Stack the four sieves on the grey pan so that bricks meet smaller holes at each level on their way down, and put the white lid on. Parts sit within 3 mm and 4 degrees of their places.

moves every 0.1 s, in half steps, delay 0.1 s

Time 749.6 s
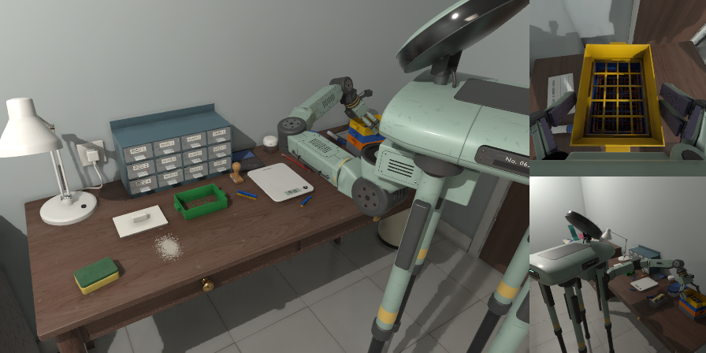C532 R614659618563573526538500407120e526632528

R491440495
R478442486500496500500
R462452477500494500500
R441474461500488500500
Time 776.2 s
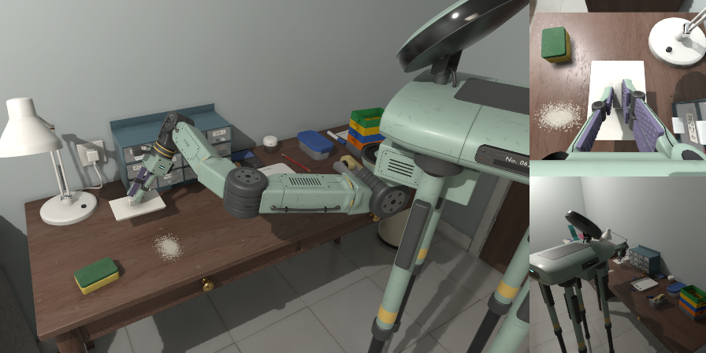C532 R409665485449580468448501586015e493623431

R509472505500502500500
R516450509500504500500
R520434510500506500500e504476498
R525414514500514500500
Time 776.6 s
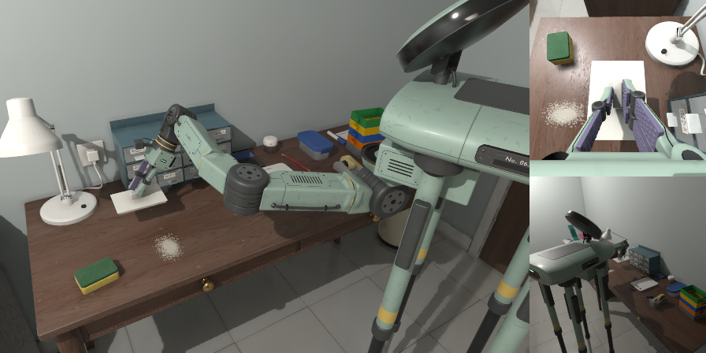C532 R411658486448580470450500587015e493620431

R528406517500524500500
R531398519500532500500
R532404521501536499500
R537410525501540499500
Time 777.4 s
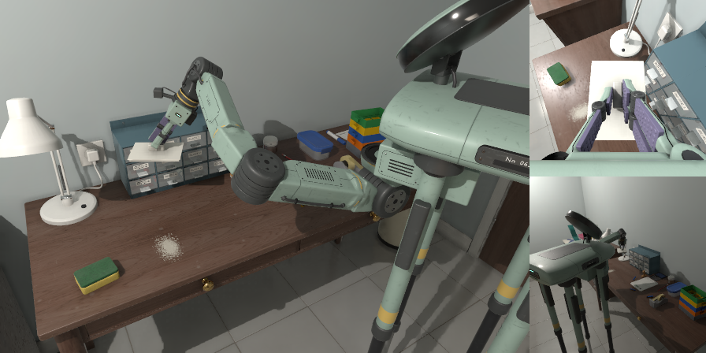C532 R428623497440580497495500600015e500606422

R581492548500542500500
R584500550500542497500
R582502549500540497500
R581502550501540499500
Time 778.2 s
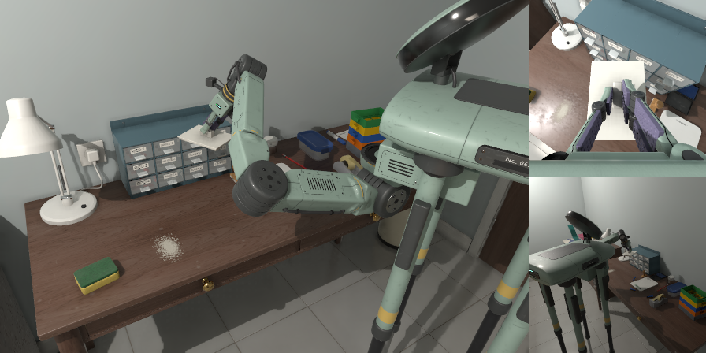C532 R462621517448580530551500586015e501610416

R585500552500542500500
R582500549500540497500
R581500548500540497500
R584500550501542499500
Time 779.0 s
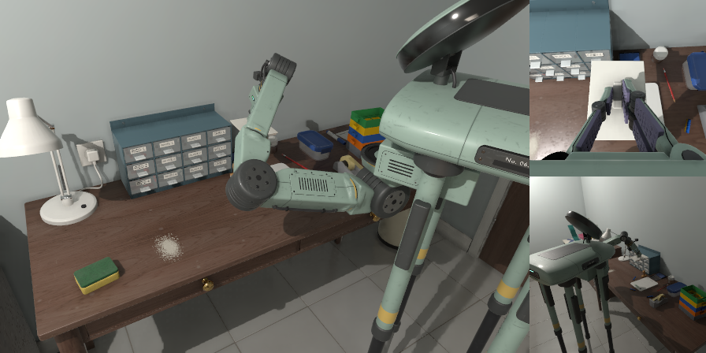C532 R497621537473580554590501543015e496614425

R584500547500540500500
R584500547500542500500
R584500547500542500500
R584500547501540499500
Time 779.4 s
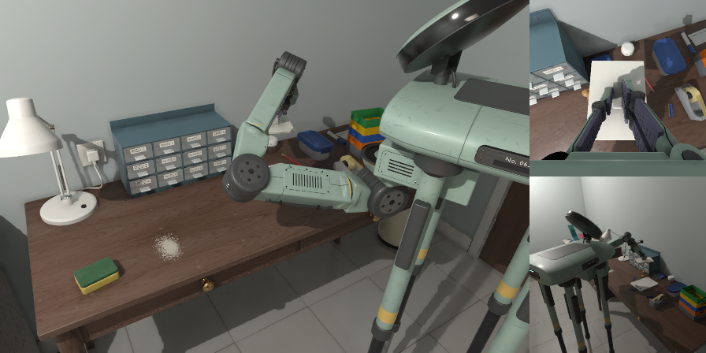C532 R515622547490580559599501516015e493616436

R585500549500540497500
R582498546500540500500
R585498546500540500500
R585500546500540500500
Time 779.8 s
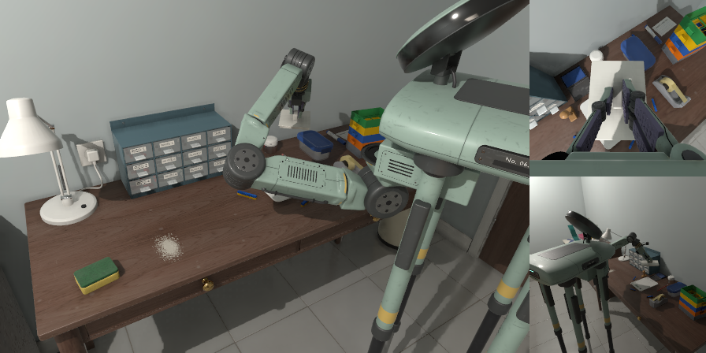C532 R532621557508580559599500486015e491617449

R585500546501540499500e502508582
R582500546501540499500e505512585
R585500546501542499500
R582500546500540500500
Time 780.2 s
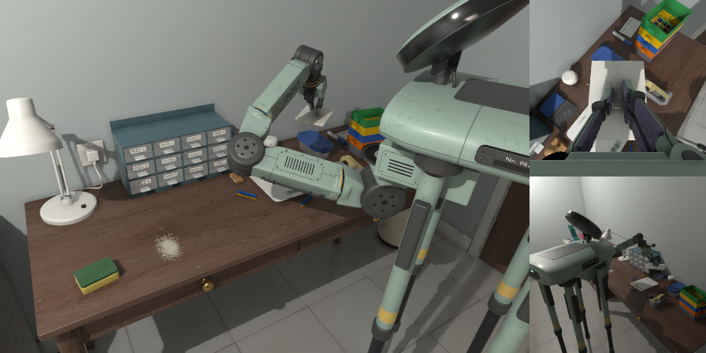C532 R550621567525580554591500458015e491618466

R583500545500540500500
R585500546500540500500
R585498546501540499500
R581498545501540499500
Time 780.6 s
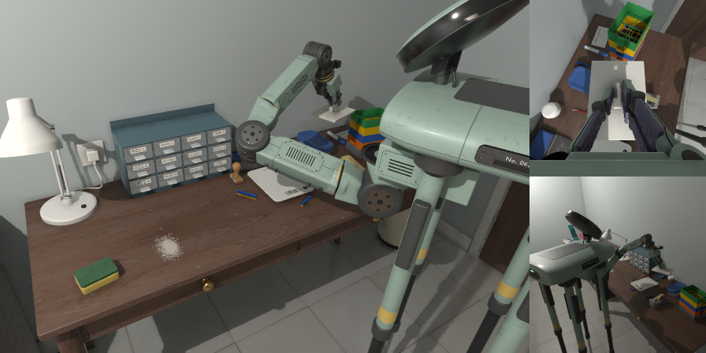C532 R568621577540581544575500434015e496618485

R581500545503540500500
R588500549503540500500
R591500548500536500500
R592502550500530500500
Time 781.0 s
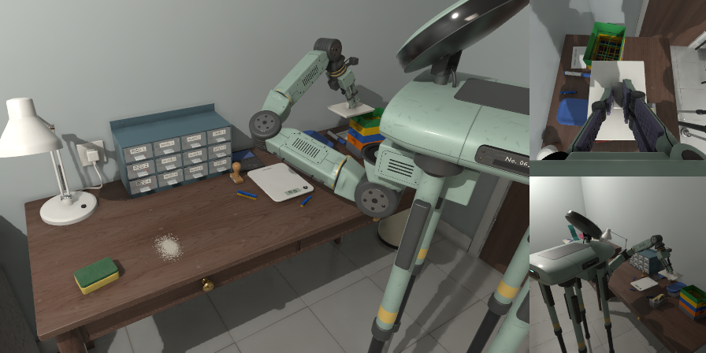C532 R586621586551580531552500415015e505618503

R589504550501524499500
R575512542503514500500
R560518535503508500500e542510543
R540522525
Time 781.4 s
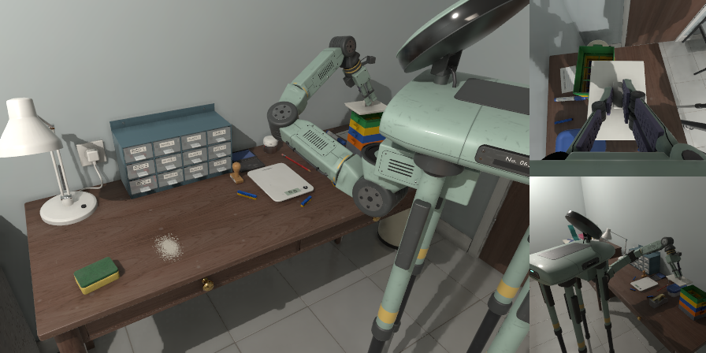C532 R603623596555580523538500408015e518616519

R522520514
R509510505500500500500
hold
hold
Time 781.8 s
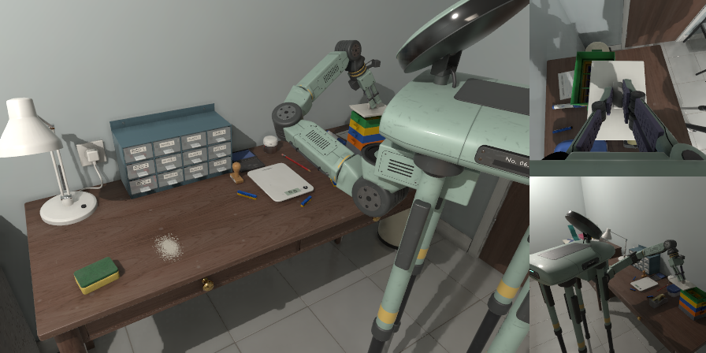C532 R608626598555580522537500407015e522619523

hold
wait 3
R503502511
R508506524
R515510537
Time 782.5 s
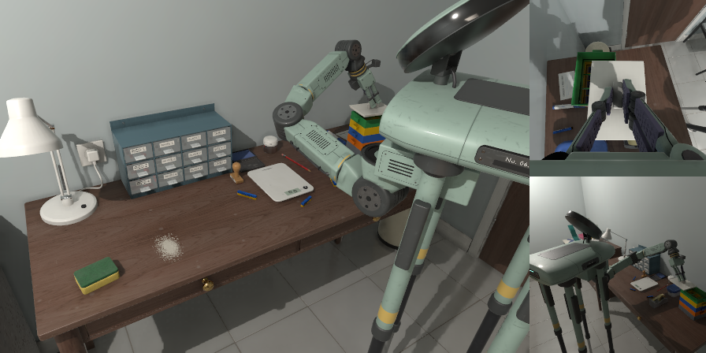C532 R608627600555580522537500407015e523618523

R521512548
R525512559500498500500
R526516564
R523516555500498500500
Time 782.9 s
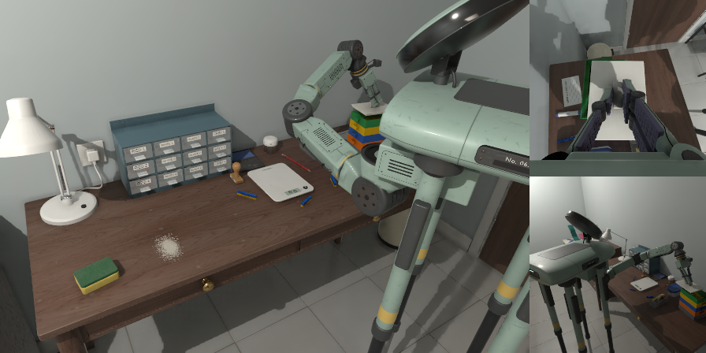C532 R612629611555581521537499407015e530618529

R518518543
R510522525
R503524511
R502524504
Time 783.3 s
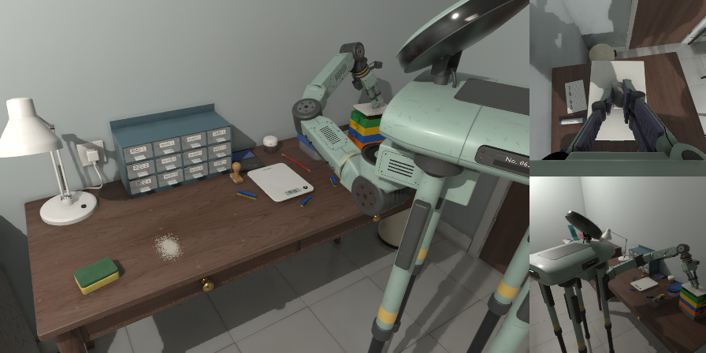C532 R616634618555581522538499407015e538619534

R500522500
R500518500
R500514500
R500512500
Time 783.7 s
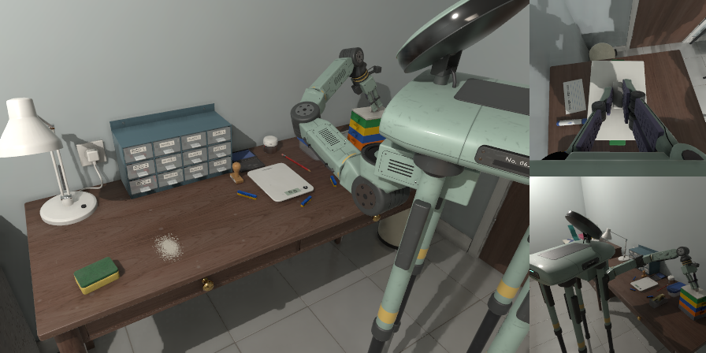C532 R616638619555580522538499407015e537621534

R499510499
R499506499
hold
hold
R500504500499500499515
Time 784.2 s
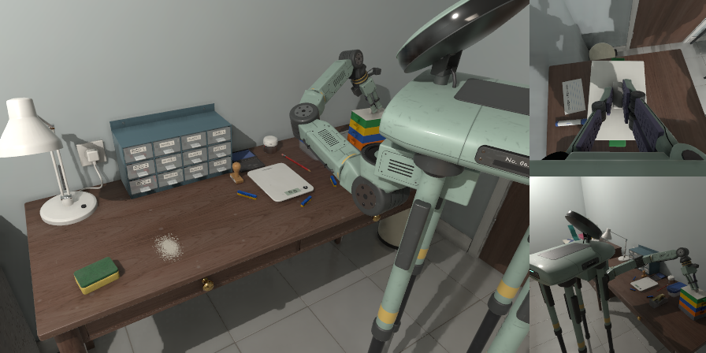C532 R616639618555580522538500407015e536622533

hold
hold
hold
hold
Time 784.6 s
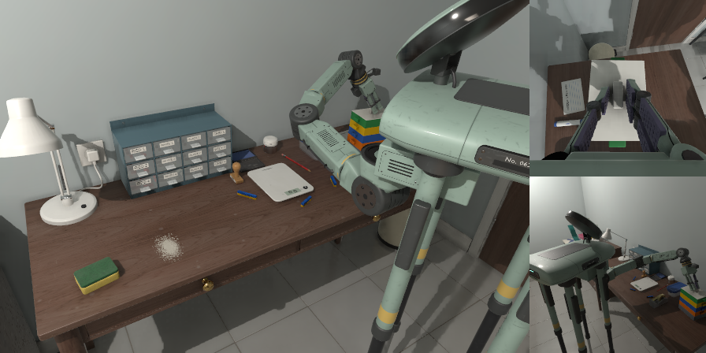C532 R616640618556580522538499407030e536623533

hold
R500492500500500500540
R500480500500500500540
R494466498500500500540
R484452494500500500540
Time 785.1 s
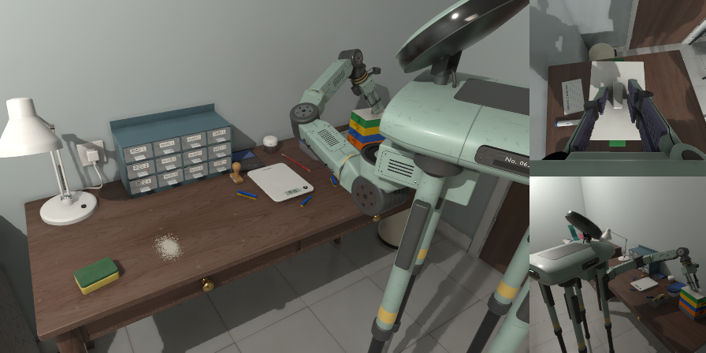C532 R616638618556580522538499407035e537622534

R468446488500500500540
R448442480500500500540
R442450478500500500540
R449460479499500501540
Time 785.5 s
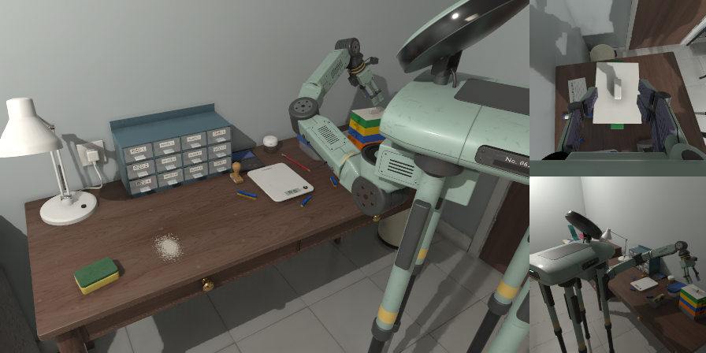C532 R609627616556580522538499407069e534616531

R461468484499500501540
R471478488500500500533
R483488493
hold
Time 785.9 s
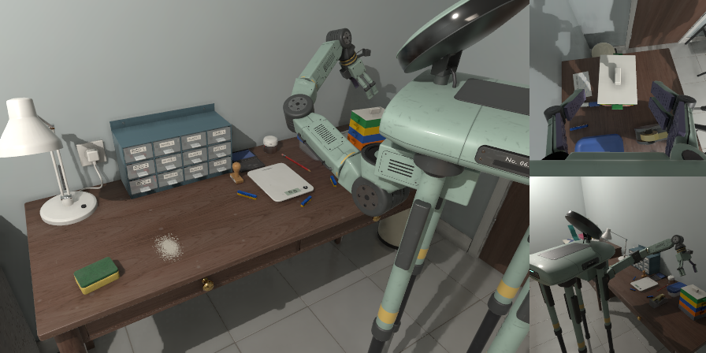C532 R600620612556580522538499408104e530613528

hold
hold
hold
hold
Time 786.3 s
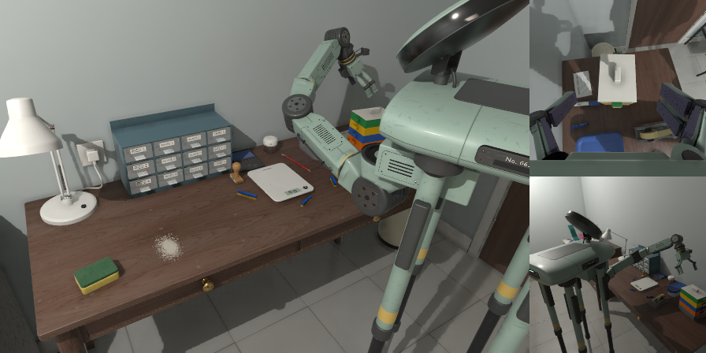C532 R600620612556580522538499407120e530613527

hold
hold
hold
hold
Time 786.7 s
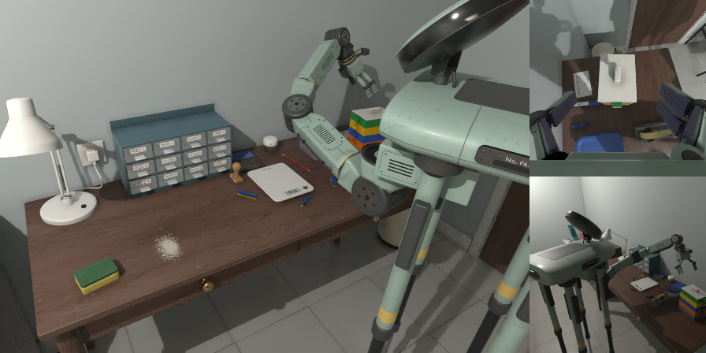C532 R600620612556580522538499407120e530613527

hold
hold
hold
hold
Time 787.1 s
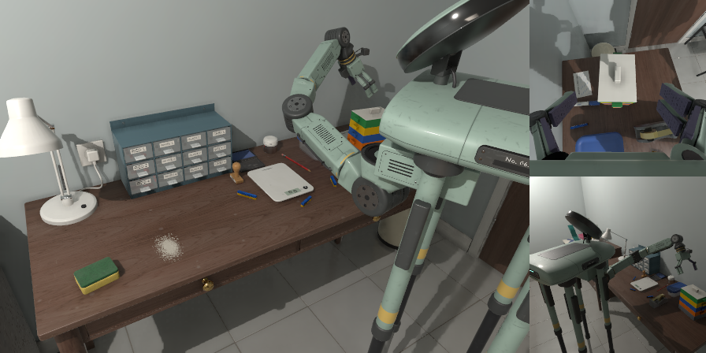C532 R600620612556580522538499407120e530613527

done
